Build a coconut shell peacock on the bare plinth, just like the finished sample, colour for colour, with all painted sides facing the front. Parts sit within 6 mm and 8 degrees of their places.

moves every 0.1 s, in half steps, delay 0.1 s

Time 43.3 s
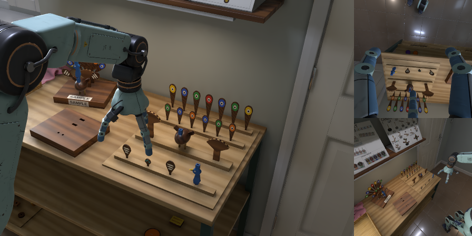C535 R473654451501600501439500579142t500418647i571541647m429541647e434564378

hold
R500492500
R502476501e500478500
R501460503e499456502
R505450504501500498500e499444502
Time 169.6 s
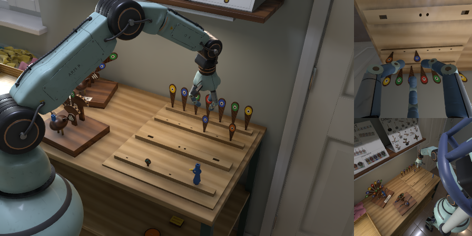C535 R535683543509598519450488585042t500471646i525514646m475515647e464584484

R601538495502496494500
R583546495502498494500
R562552497501498496500
R539548498
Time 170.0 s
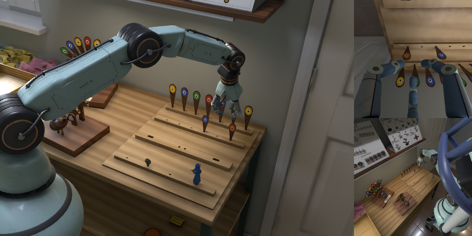C535 R556693541511597520446489584042t500471646i525514646m475515647e478609484

R517534499
R504518501
R500508500
R500504500
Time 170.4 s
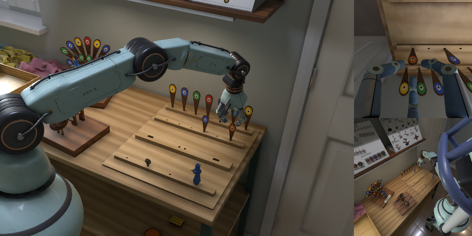C535 R558698541511597521446489583042t500471646i525514646m475515647e480614484

hold
hold
hold
R499506502t500504500i496498500m504497500
R500512500
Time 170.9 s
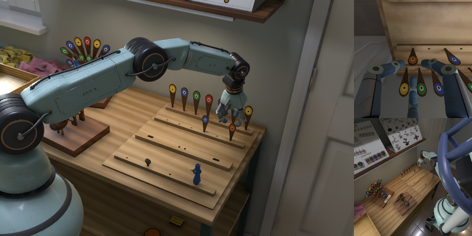C535 R558699541512597521446489584040t500472646i525514646m475514647e480614484

R500520500t500504500m504497500
R500524500502500501500t500504500i496498500m504497500
R500528500t500504500i496498500m504498500
R500528500t500504500i496498500m504498500
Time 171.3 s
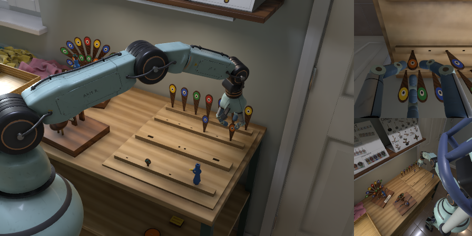C535 R558704541511597521446488583029t500478646i520511646m480511647e480617484

R500526500t500504500i496498500m505498500
R500526500t500504500i496498500m504498500
R500522500t500504500i496498500m505497500
R502516501t500504500i496498500m505497500
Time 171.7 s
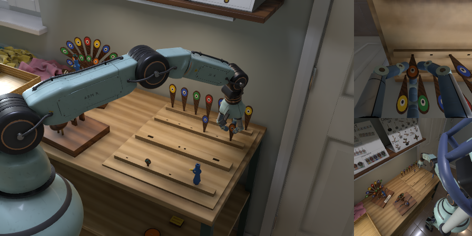C535 R558709541511597521446488583020t500482646i516509646m485509647e481620485

R500510500t500504500i496498500m505497500
R500508500t500504500i496498500m505497500
Rt500504501i496498500m505497500
Rt500504500i496497500m505497499
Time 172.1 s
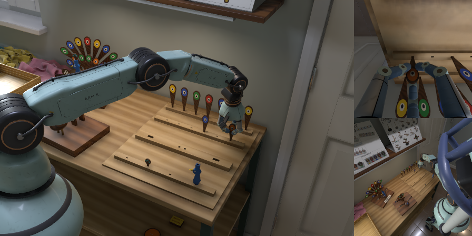C535 R558711541511597522446488583009t500487646i511507647m490506647e481622485

Rt500500499i499499499m503498498
Rt500508495i488494493m513492491
Rt500516490i478489484m523487482
Rt500521487i473487480m529484477
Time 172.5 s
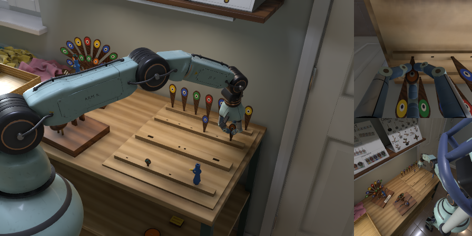C535 R558711541511597521446488583003t500491644i508503645m491504646e481622485

Rt500517489i475489481m530485476
R502498501501500498500t500516490i476490482
R502494501
R502490501i476491482
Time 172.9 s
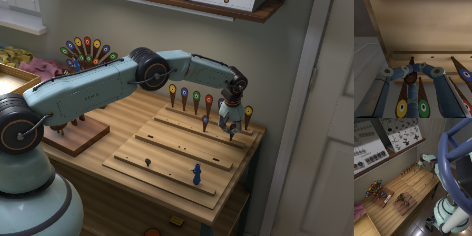C535 R558711541512597521446488583001t500493644i508502644m490503646e481622485

R502482501m530486476
R502474501
R500464500
R500460500t500514491i476492482m531486475
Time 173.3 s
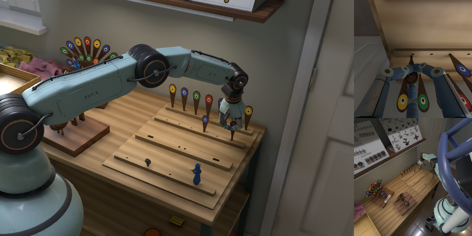C535 R558706541512597522446488583000t500493643i507503644m490504646e481619484

R500466500m530487476
R500474500
R500488500
hold
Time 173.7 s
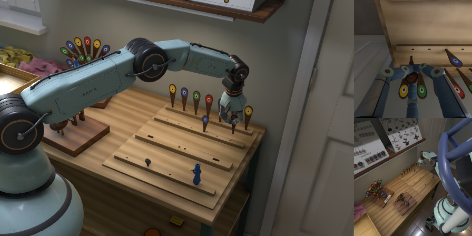C535 R558700541512597522446488583000t500493643i507503644m491504646e480614484

R500500500
Rt499513492i475493483m531487476
R500496500
R496484501
R485468501
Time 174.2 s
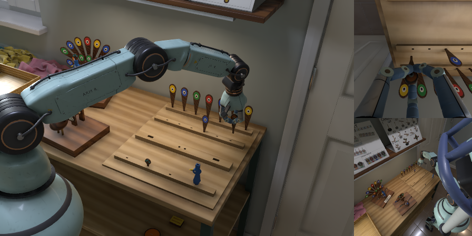C535 R558699541512597522446488583000t500493643i507503644m491504646e479613484

R461454504499500502500
R436446504
R414452506501500504500t499512493i475493482m532487475
R400462503501502509500
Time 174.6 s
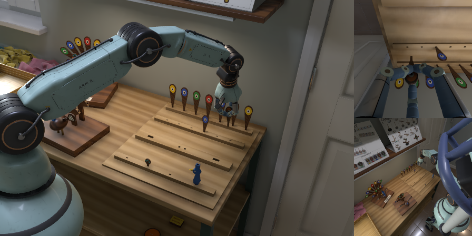C535 R548689542511597522446487583000t500493643i507503644m491504646e472595484

R396470504503502511500
R396474504503502511500
R394478504504502514500
R392480503503504516500t499511493i475494482m532487474
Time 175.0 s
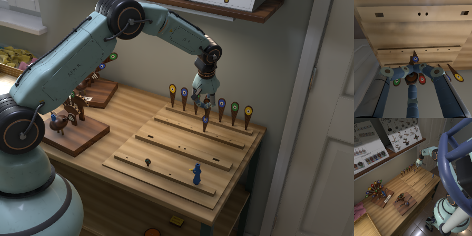C535 R525683543505597524449482584000t500493643i507503644m491504646e460578482

R392482503503504516500t499511493
R394484504504502514500t499511494
R396484504504502514500t499511494
R394484504503502516500t499511494
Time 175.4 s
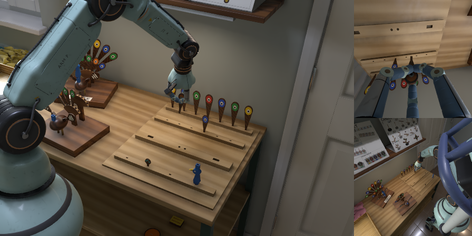C535 R504680543498596527452475584000t500493643i507503644m491504646e452570480

R391486505503502516500t499511494
R391488505504502514500t499510494m533487474
R393490505504502514500t498510494
R391490505503502516500t498510494i475494482
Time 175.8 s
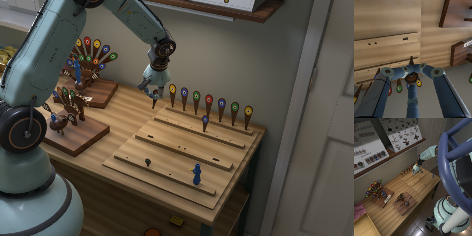C535 R481677544489595530457468584000t500493644i507503644m491504646e441562478

R394490504503504516500t498510494m533487473
R393490505504504514500t498510494
R393494505504502514500t498510494i475495482
R391496505504502514500t498509494
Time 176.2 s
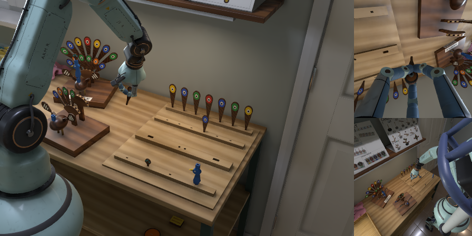C535 R454674545480592534463461584000t500493644i507503644m491504646e430555475

R391500507503500511500t498509495
R393504507503500509500t498509495
R392512509t498509495
R398518511501500504500t498509495i475495483
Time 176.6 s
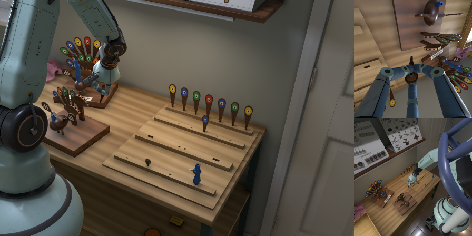C535 R433675547474590536467457584000t500493644i507503644m491504646e424553474

R415528510t498509495m534488472
R437534511t498509495
R463528509t498509495
R484520505t498508495
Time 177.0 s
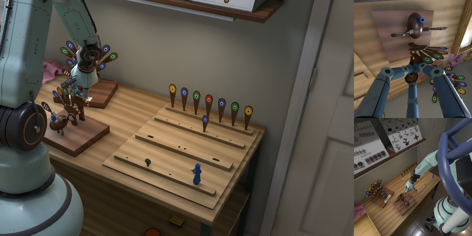C535 R414680549473589536468456584000t500493644i507503644m491504646e418554478

R493512502t498508496
Rt498508496i475496483
Rt498508496
Rt498508496
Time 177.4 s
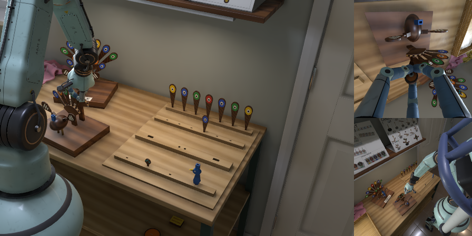C535 R412683550472589536468456584000t500493644i507503644m491504646e418555481

Rt498508496
Rt498508496
Rt498507496
Rt498507496m534488471
R499500502t498507496
R498502506500498500500t498507496
R497504510497496501500t498507496
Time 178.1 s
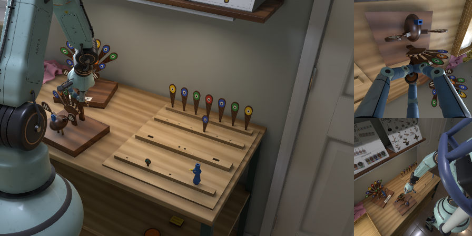C535 R412683550472589536467456584000t500493644i507503644m491504646e418555481

R498504512496496501500t498507496
R499504510496496499500t497507496m535488471
R497504510498496499500t497507496
R498504506t497506496
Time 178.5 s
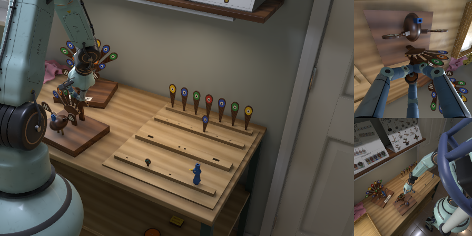C535 R411684552471590533465458584000t500493644i507503644m491504646e418557483

R497506501t497506496
R497506501t497506497
R497506501t497507497
R499504502t497507497
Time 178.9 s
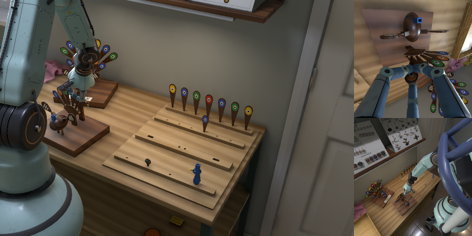C535 R411686553471590532464458584000t500493644i507503644m491504646e418558485

R497506501t497507497
R497508501t497506497
R497508503t497506496
R497508503t497506496
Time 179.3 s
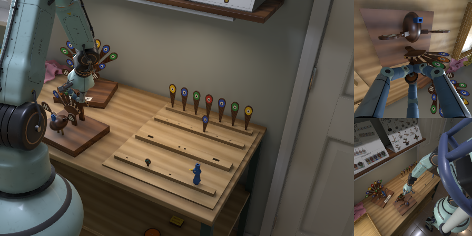C535 R410687553471590532464458584000t500493644i507503644m491504646e418559486

R497508501t497506496
R497508501t497506497
R495508503t497506497
R495506503t497506497m535489470
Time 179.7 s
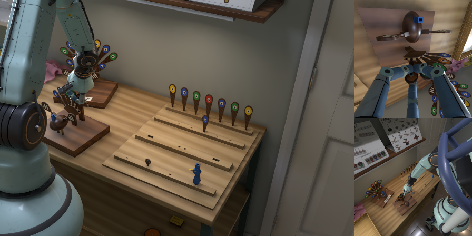C535 R409689554471590532464458584000t500493644i507503644m491504646e418560488

R497504501t497506497
Rt497506497
R500502500t497506497
Rt497506497
Rt497506497
Rt498504498i484497491m524492484
Rt500501500i497500499m505499498
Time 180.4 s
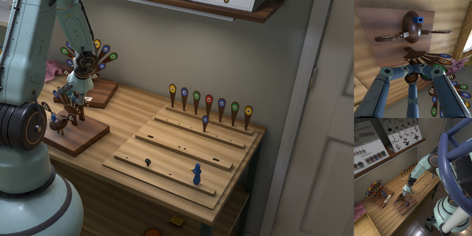C535 R409689554471590533464458584000t500493644i507503644m491504646e418560488

Rt500498500i502501500m499501500
R500500500t500496500i503502500m497502500
R501500498t500491500i508505500m493504499
R501498496t500482501i515510501m487508499
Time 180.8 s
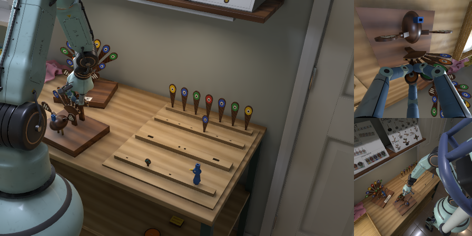C535 R409689554471590532464458584005t500491644i508504645m488506647e418560488

R506494494t500485502i513508502m489507500
R518488489t500491502i508505502m494504501
R529480482i503502501
R539474477
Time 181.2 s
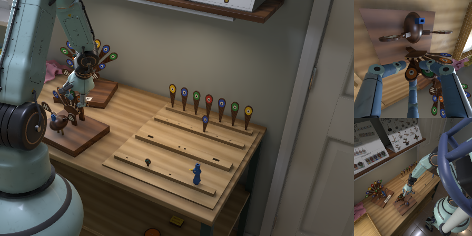C535 R412687552471590533464458583035t500474646i522512646m477513646e419558485

R550472476
R563474480
R578478487498500499500
R592482496495498496500
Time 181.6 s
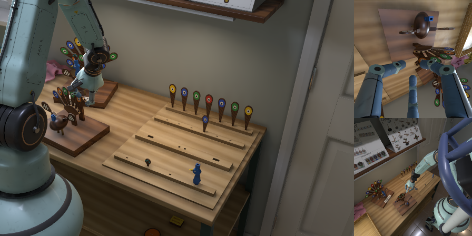C535 R424681547471590533464458583036t500474646i522513646m477513647e424555479

R601486501494498494500
R602490503492498491500
R605494507491496489500
R604498508489496488500
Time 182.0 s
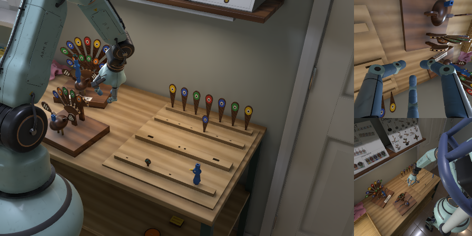C535 R446678547474593528461464585036t500474646i522513646m477513647e431558479

R606500509489496488500
R606502511489496488500
R603506512489496488500
R603508512489496488500
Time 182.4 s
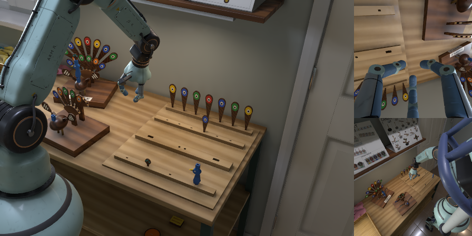C535 R469679549481596519456474586036t500474646i522513646m477513647e441565484

R605508513491496489500
R605510513491496489500
R603512512489496488500
R603514514490496486500
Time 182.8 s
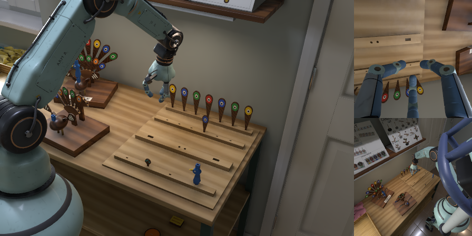C535 R493680551488599511451485586036t500474646i522513646m477513647e451577489

R603516514492496487500
R603522514491496489500
R599528513493496489500
R595538512494498492500
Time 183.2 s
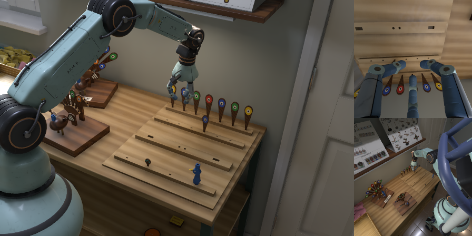C535 R515684553496600503448495585036t500474646i522513646m477513647e462593495

R585546509496498494500
R561554505497498495500
R537550503
R516536503
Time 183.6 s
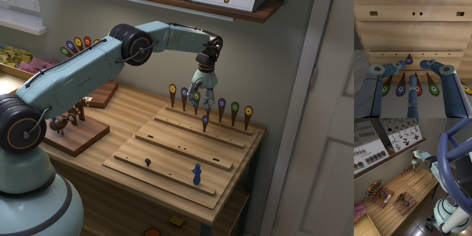C535 R531693554499600500447500585036t500474646i522513646m477513647e469611497

R506522502
R502510501
R502504501
hold
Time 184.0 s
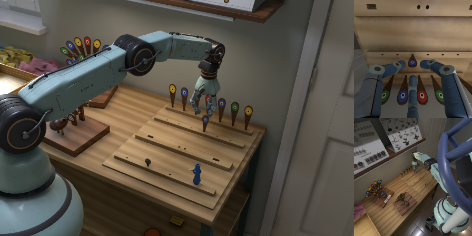C535 R533698555500600500447500585036t500474646i522513646m477513647e470617497

hold
hold
R500508500t500504500i496498500m505498500
R500516500
R499526502t500504500i496498500m505498500
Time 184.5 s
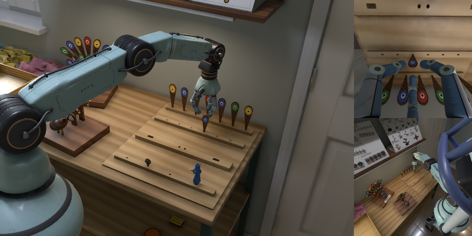C535 R533699555500600500447500585034t500475646i522513646m478512647e470618497

R499530502t500504500i496497500m505497500
R500534500t500504500i496497500m504497500
R502530501t500504500i496497500m504497500
R500526500t500504500i496498500m505497500
